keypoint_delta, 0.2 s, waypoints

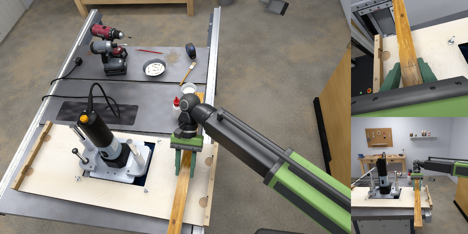R -59 870 328, -14 73 -67, -98 0 20, 41. Camera 955, -9 83 55, 99 11 0

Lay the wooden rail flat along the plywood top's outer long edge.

R495500495452498507531499493
